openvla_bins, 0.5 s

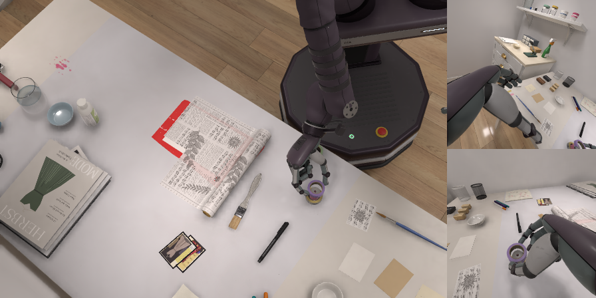R 250 103 1477, 35 82 45, -88 46 -14, 27, tips 15 10 139, 15 70 141, 7 35 77, -9 32 68, -22 32 60. L 579 -46 1295, -64 66 38, -53 -75 41, 114, tips 15 24 137, 21 -109 141, 4 -109 141, -13 -110 136, -28 -111 118. Camera 2209, -7 -43 -90

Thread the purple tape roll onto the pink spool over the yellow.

128 131 131 128 128 128 56 128 128 128 128 128 128 128 128 128 128 128 128 128 128 128 128 128 128 128 128 128 255 128 128 128 128 128 128 128 128 128 128 128 128 128 128 128
